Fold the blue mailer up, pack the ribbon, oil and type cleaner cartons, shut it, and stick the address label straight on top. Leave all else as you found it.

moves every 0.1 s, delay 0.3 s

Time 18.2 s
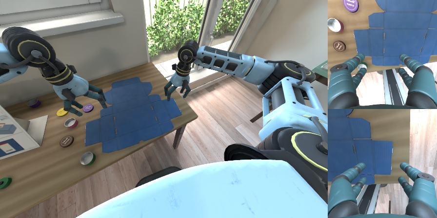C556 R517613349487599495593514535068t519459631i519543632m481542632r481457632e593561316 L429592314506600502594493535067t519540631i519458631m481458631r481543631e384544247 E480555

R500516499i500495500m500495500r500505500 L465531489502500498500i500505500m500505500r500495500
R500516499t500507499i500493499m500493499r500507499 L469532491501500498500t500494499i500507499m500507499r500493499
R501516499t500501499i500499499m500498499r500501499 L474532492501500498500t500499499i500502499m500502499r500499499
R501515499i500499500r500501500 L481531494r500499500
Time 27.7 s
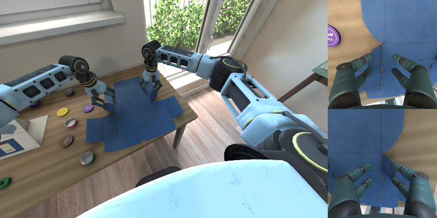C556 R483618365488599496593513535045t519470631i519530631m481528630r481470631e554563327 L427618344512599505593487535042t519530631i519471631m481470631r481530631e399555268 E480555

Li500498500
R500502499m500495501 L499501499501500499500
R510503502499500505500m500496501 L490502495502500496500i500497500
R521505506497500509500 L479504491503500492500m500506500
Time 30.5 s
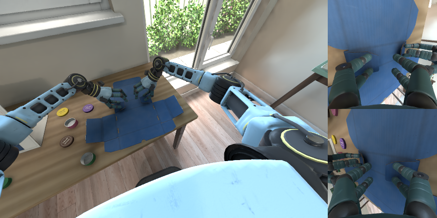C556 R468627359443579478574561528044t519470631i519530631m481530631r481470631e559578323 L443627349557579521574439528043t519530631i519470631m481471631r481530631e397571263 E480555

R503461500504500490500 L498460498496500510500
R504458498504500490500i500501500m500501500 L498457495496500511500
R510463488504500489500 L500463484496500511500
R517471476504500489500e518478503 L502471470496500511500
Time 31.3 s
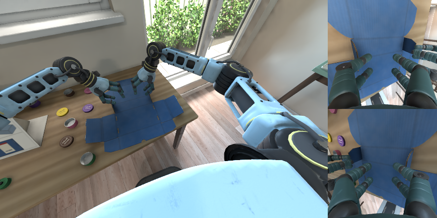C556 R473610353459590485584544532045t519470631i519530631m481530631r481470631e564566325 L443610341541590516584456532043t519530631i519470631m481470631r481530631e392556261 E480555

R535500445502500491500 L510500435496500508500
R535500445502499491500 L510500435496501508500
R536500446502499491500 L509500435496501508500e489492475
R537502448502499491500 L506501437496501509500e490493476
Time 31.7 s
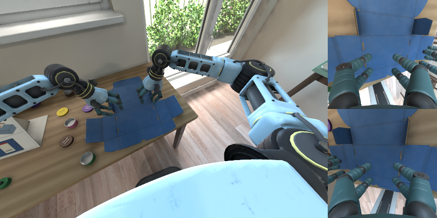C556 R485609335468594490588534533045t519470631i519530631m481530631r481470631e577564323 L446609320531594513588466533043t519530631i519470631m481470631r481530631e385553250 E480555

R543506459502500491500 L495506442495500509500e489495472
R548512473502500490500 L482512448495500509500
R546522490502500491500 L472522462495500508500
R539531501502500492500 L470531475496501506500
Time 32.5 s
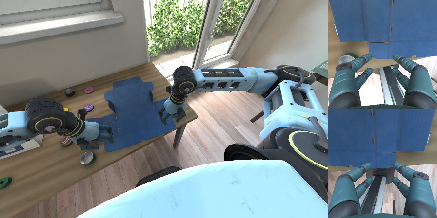C556 R512621317487599496593514535045t519470631i519530631m481530631r481470631e596563314 L437621289514599505593486535043t519530631i519470631m481470631r481530631e378554231 E480555

hold
hold
R500500499 L500500499
hold
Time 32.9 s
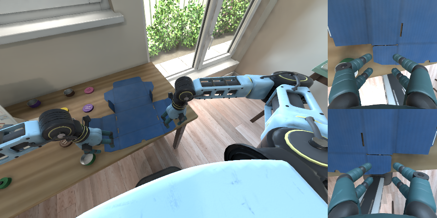C556 R513627317487599496593514535045t519470631i519530631m481530631r481470631e596566313 L437627288513599504593486535043t519530631i519470631m481470631r481530631e378556231 E480555

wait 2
R499507499 L501507499
R498513498500499500500 L502513499
R497516498 L503516499
R497513498 L504513500
R496508498 L505508501
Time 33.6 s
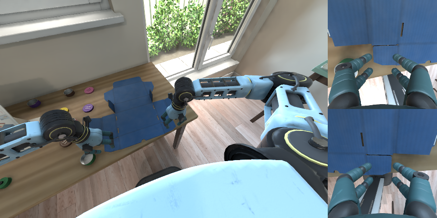C556 R512629317487599496593514535045t519470631i519530631m481530631r481470631e595567314 L437629288513599505593486535043t519530631i519470631m481470631r481530631e378557232 E480555

R495503497 L506504501
R494501496 L507501502
R493500496i500499500 L507499502
hold
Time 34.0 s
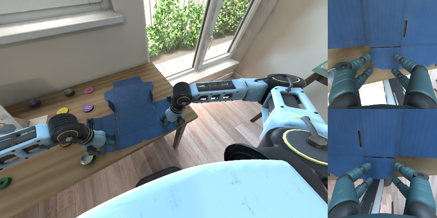C556 R511633317487599495592514535045t519470631i519530631m481530631r481470631e594569314 L438633288513599504593486535043t519530631i519470631m481470631r481530631e379559234 E480555

R497499498 L503499500
R499495499m500499500 L502495500
R499491499i500496500 L502490500i500504500e499493500
R498487499i500495500m500498500 L502486500i500505500
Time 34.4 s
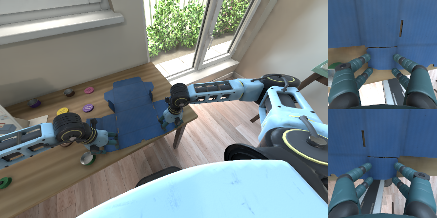C556 R509633316488599496593513535047t519470631i519533631m481531631r481470631e592569315 L440633289513599505593487535046t519530631i519467631m481470631r481530631e379559236 E480555

R497484498i500494500 L503485500i500507500
R495483497 L505483501
R493481496i500493499m500498500 L507482502i500509499
R491481496 L510481503
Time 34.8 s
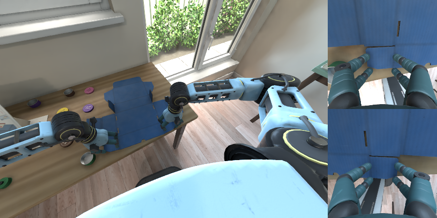C556 R509630316487599496593514535048t519470631i519533631m481531631r481470631e592568315 L440630289513599505593486535048t519530631i519466632m481470631r481530631e379557236 E480555

R489481495i500491499 L512482503i500510498
R487484494 L514483504i500511498
R487486494i500490498m500501500 L514486504
R489490495 L512490504i500511498
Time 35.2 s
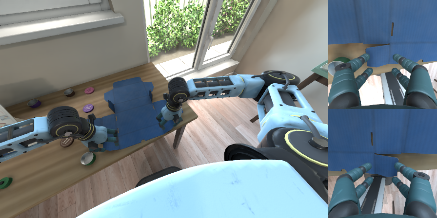C556 R507624315487599496593513535048t519470631i519533632m481530631r481470631e590567317 L442624290512599505593487535047t519530631i519466632m481470631r481530631e380555238 E480555

R493494496i500489498 L508495502i500511498
R496498498 L505498501i500511499
Ri500491499 L502500500500500499500
hold
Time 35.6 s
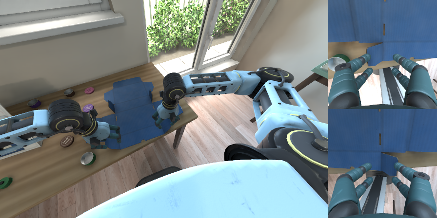C556 R503619313488599496593513535046t519470631i519531631m481530631r481470631e586566320 L446619292512599505593487535044t519530631i519469631m481470631r481530631e381554242 E480555

hold
Li500506500
R501502499499500501500 L500503499
R510503503498500504500i500493500 L490503495501500495500i500505500
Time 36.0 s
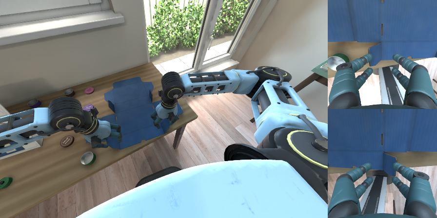C556 R502619313488599496593513535044t519470631i519529630m481530631r481470631e585566320 L447618292512599505593487535041t519530631i519473630m481470631r481530631e381554242 E480555

R520505507496500509500 L478506491503500491500i500505500
R528512510494500514500i500495500 L470513488505500485500i500504500
R530519509493500518500i500501500 L469520487507500482500i500498500
R524526507493500518500i500505501 L477526490507500482500i500495500
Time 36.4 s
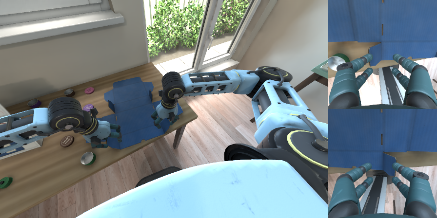C556 R504619314486599495592515535042t519470631i519527631m481530631r481470631e590566317 L445619291514599505592485535040t519530631i519474631m481470631r481530631e379554236 E480555

R513527504495500516500i500506501 L488527494506500485500i500494500
R498521500497500510500 L502520501504500491500
R486511495i500503500 L514511505
R481498492500500500500 L520498507501500500500
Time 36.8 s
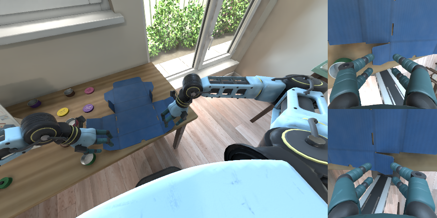C556 R512626317466593487587536533041t519470631i519526631m481530631r481470631e605566306 L436626288534593513587464533040t519530631i519473631m481470631r481530631e377558218 E480555

R481487492501500498500e485501515 L520488506499500502500
R481481492502500497500e482498517 L520481506499500504500e500494523
R480480491502500496500 L520479506499500504500e502492525
R478482490 L523481508499500503500
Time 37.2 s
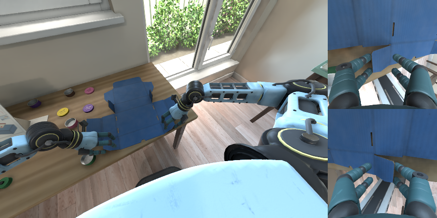C556 R508629315461591485585542533045t519470631i519530631m481530631r481470631e603568307 L440629289539591515585458532043t519530631i519470631m481470631r481530631e377559221 E480555

R475485490m500499500 L525485509i500500501
R474489489498500504500i500499500 L527490509501500496500
R474495489496500509500i500498500 L526495509504500490500m500501500
R478501490494500515500 L524500508506500484500i500501500
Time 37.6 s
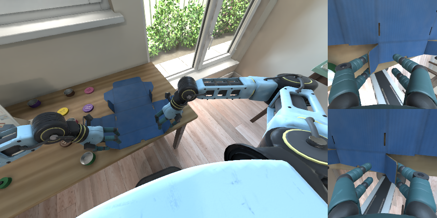C556 R501622313465593487587537533046t519470631i519531631m481531631r481470631e595567314 L447622292535593513587463533044t519530631i519469631m481469631r481530631e378556230 E480555

R481505491493500519500 L520505506507500482500i500502500
R485510493494500517500 L516510505507500484500
R487513495496501513500 L513514504505500488500m500502499
R490516496498500507500i500498499 L510516503503500493500
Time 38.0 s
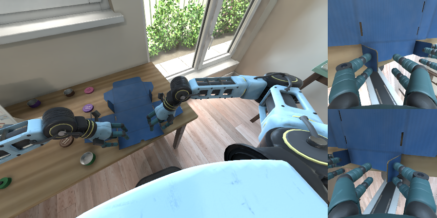C556 R492621309455588483582548531045t519470631i519531631m481531631r481470631e594570314 L456620295546587517582451531045t519530631i519469632m481469631r481530631e378559232 E480555

R493516497499500504500 L508516502i500502499m500501500
R496513498 L505512501m500499500
R498506498500500500500i500501500 L503506500
R500492498501500497500m500501500 L501492499499500503500
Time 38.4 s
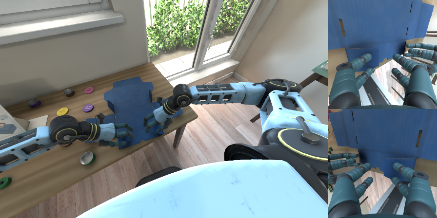C556 R487626307443579478574561528043t519470631i519529631m481530631r481470631e594574313 L461626297557579521574439528043t519530631i519470631m481471631r481530631e379563232 E480555

R501478499503500494500 L499478499498500506500i500499500
R502468500504500492500 L498468499497500508500
R502464500504500491500 L498465498497500509500e500481508
R503466500503500491500 L499466498497500508500e501481509
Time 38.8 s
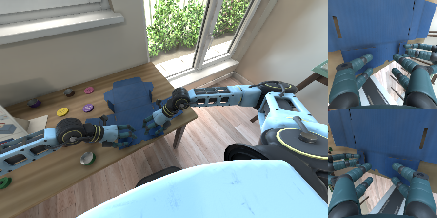C556 R487626307444580479575560529044t519470631i519529631m481530631r481470631e593573313 L462626297556580521575440528042t519530631i519471631m481470631r481530631e379562233 E480555

R502469500502500492500 L499469498497500508500e501481510
R502477499502500495500 L499477499
R501486499501500497500 L500486499499500503500
R501493499
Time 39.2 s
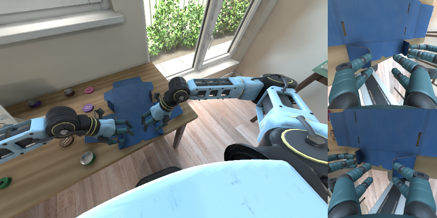C556 R488614307452586483581551531044t519470631i519530631m481530631r481470631e590568317 L461614297548586518581449530043t519530631i519471631m481470631r481530631e379556236 E480555

R500498499500500499500
L500499499
hold
hold
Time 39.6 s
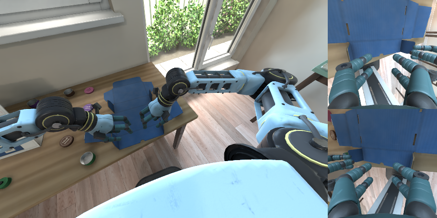C556 R488609307456588484582547532044t519470631i519530631m481530631r481470631e588567318 L461609297544588517582453531043t519530631i519471631m481470631r481530631e379554237 E480555

L501500499500500501500
hold
R501500500
hold
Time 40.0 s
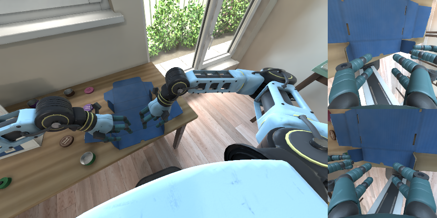C556 R488610307456588484583547532044t519470631i519530631m481530631r481470631e588567318 L461609297544588517583453531043t519530631i519471631m481470631r481530631e379554237 E480555

hold
hold
R505500502503501496500t500505500i500496500m500495500r500505500 L499500512501499507500t500496500i500503500m500504500r500496500
R509502504506501491500 L498501525502499514500t500494499i500509498m500509498r500490498
R513503507508501488500i500496500m500495500r500505500 L498502535503498520500t500497500i500503500m500504500r500497500
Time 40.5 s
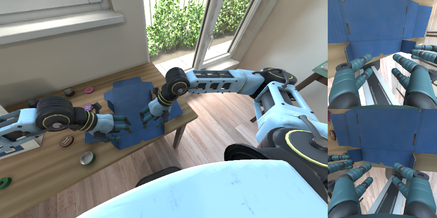C556 R488610308456588484583547532044t519470631i519530631m481530631r481470631e588567318 L461609297543588517583453531043t519530631i519471631m481470631r481530631e380554237 E480555

R514503508508501487500t500504500i500496500m500496500r500504500 L498503537503498522500t500493499i500511498m500511498r500489498
R514503507508501487500t500505499i500492499m500491498r500509498e490491506 L498503537503497523500t500501501i500498501m500499501r500502501
R513502506509501487500t500502500i500497500m500498500r500502500e488490507 L498503537504497523500
R513503506509501487500t500506499i500491498m500490497r500510497 L498509536504497522500
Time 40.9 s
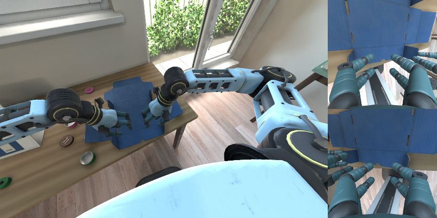C556 R492611310467594491588534534035t519475631i519526631m481525631r481475631e586565319 L459610307526595519590469532032t519524630i519476630m481476630r481523630e385551250 E480555

R513503506509501487500t500499501i500501501m500502501r500498501 L498517534504498521500m500497501
R514504507508501486500i500502501 L499526525503498516500
R513506507508501487500 L499534515502499510500
R510511505506501489500t500499500 L499538505
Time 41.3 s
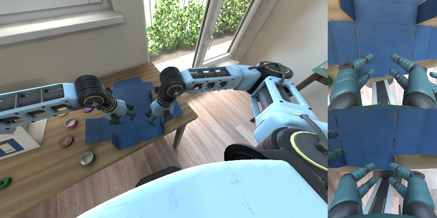C556 R496612312480598500592519535024t519479630i519520630m481519630r481481630e582562322 L458613318503597522594490534035t519526631i519475631m481475631r481525631e396547265 E480555

R506515502505501493500m500501500 L499539501
R503518500503500496500 L500532499e505514505
R501519499 L501524499e504509504
R500518499 L501516499
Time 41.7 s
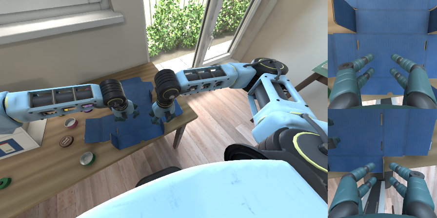C556 R500615315494599508594503535030t519477631i519522631m481523631r481478631e579562323 L457624324491597524594500535036t519526631i519474631m481474631r481526631e401552270 E480555

R499516499 L500512499
R499511499 L499508498
R499507500 L499509498
hold
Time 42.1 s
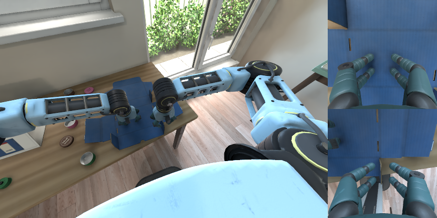C556 R501621315496599510594500535030t519477631i519523631m481523631r481478631e578564323 L458632324491597524594500534036t519526631i519474631m481474631r481525631e402554271 E480555

Lr500501501
hold
Lr500502501
hold
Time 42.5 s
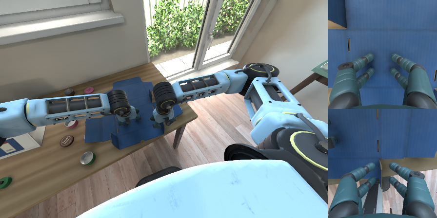C556 R501624315496599510594500535030t519477631i519523631m481523631r481478631e578565323 L457632325491597524594500534036t519526631i519474631m481474630r481525630e402554271 E480555

hold
Lm500500502r500502502
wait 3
Rm500492500r500508500
Rm500486496r500509500 Lr500503502
Rm500486495r500509499
Rm500486495r500510498
Rm500486494r500510498
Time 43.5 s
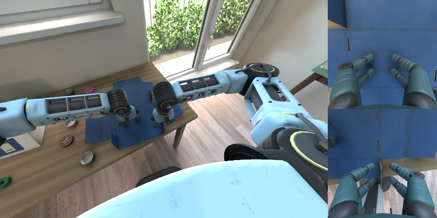C556 R501624316496599510594500535030t519477631i519523631m481517631r481482631e578565323 L457632325491597524594500534036t519526631i519474631m481474631r481525631e402554271 E480555

Rm500487493
Rm500487493r500510498
Rm500487493r500511497
Rm500487492r500512495 Lr500504501
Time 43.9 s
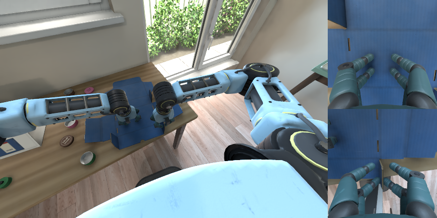C556 R501624316496599510594500535030t519477631i519523631m481505626r481489631e578565323 L457632325491597524594500534036t519526631i519474631m481474631r481525631e402554271 E480555

hold
hold
Rr500512495
R499499500
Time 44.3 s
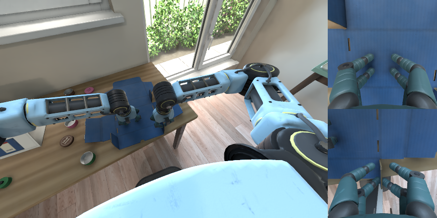C556 R501624316496599510594500535030t519477631i519523631m481504626r481489631e578565323 L457632325491597524594500534036t519526631i519474631m481474631r481526631e402554271 E480555

R498498502
R497496506
R495493511
R493491516
R491491520
R489492524
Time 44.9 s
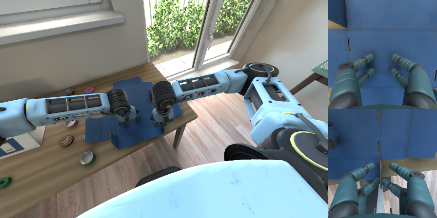C556 R500623317496599510594500535030t519477631i519523631m481504626r481489631e577565324 L457632325491597524594500534036t519526631i519474631m481474631r481526631e402554272 E480555

R488495526 Lr500504501
R488499527 Lm500499501
R489504527
R489507527
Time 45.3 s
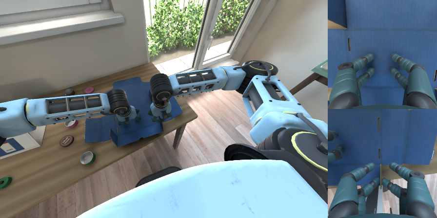C556 R497620323496599510594500535030t519477631i519523631m481503625r481489631e574564325 L457632325491597524594500534036t519526631i519474631m481474631r481526631e402554272 E480555

R491511524 Lr500504502
R492512521 Lm500498502
R494511515
R496508510
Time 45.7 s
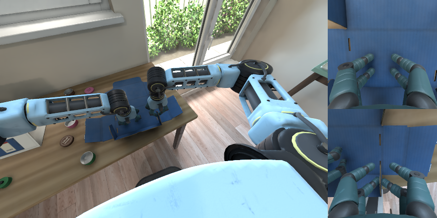C556 R493622333496599510594500535030t519477631i519523631m481503625r481489631e571564326 L457632325491597524594500534036t519526631i519474631m481474631r481526631e402554272 E480555

hold
hold
Lm500498501
Lr500505501
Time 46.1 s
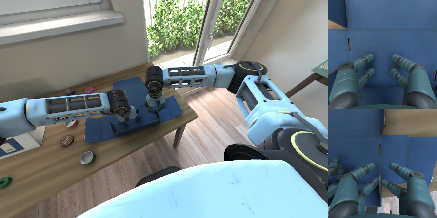C556 R492624336496599510594500535030t519477631i519523631m481503625r481489631e569565326 L457632325491597524594500534036t519526631i519474631m481474631r481526631e402554272 E480555

hold
Rm500491495r500509496
Rm500497498r500503499
Rt500499500i500501500m500501500r500499500
Rt500497500i500503500m500503500r500497500 Lm500497501
Rt500499500i500501500
Rt500501500m500502500
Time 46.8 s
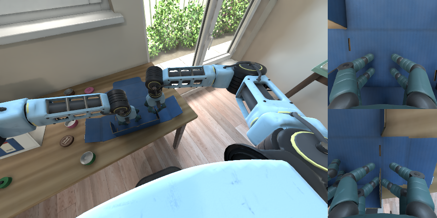C556 R491625337496599510594500535030t519477631i519523631m481503625r481487632e569565326 L457632325491597524594500534036t519526631i519474631m481474631r481526631e402554272 E480555

R500500500i500499500m500509503r500494500
R499500501m500512505r500491500
R498499504501500500500m500513505 Lr500506502
R495497516507500502500m500510504 Lm500497502
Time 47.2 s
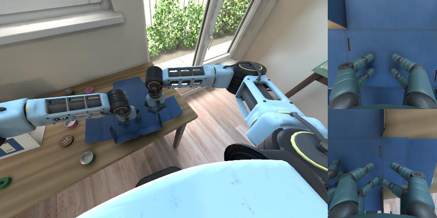C556 R491625337496599510594500535031t519477631i519524631m481509626r481483632e569565325 L457632324491597524594500534036t519526631i519474631m481474631r481526631e402554271 E480555

R491495529513500505500m500507502
R488494541517500507500m500505501
R485494547517500506500
R483495550512500504500
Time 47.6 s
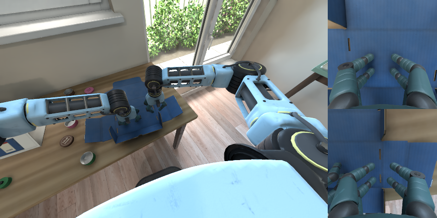C556 R489624343493598519594500535031t519477631i519524631m481520631r481477632e569565326 L457632324491597524594500534036t519526631i519474631m481474631r481526631e402554271 E480555

R482497551507500502500
R483498548
R485499543502500501500
R488499531
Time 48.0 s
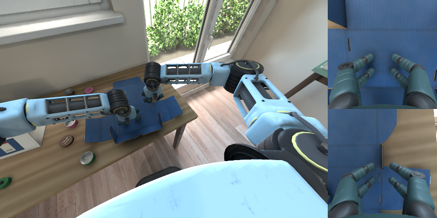C556 R484622360489594531594500535031t519477631i519524631m481523631r481477632e565564326 L457632324491597524594500534036t519526631i519474631m481474631r481526631e402554271 E480555

R492500520
hold
hold
Lm500496502r500506502
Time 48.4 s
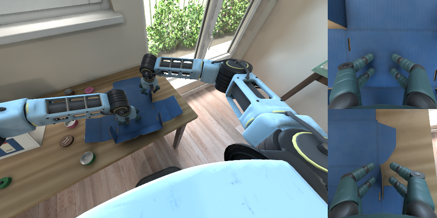C556 R480622371488594532594500535031t519477631i519524631m481523631r481477632e558564327 L457632324491597524594500534036t519526631i519474631m481474631r481526631e402554271 E480555

hold
R500500500 Lr500507502
Rm500492500r500508499
Rm500486496r500510499
Rm500486495r500510499
Rm500486495r500510499
